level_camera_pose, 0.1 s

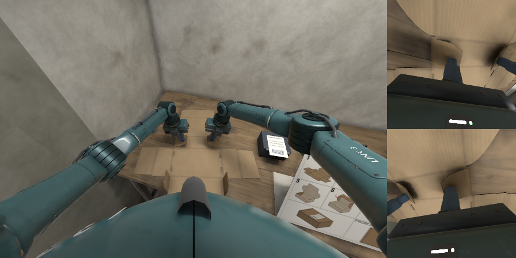R 94 590 465, -19 98 2, 98 19 -3, 0. L -57 593 465, 25 97 1, 96 -25 -13, 0. Base. Head 0 48. Camera 631, 0 74 67, 100 0 0
R523647366481598502598519497000 L486648366525597501596475487000 B500500500 E500500

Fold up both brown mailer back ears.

R523638367491600501600509497040 L486641364526597501594475475000 E499500
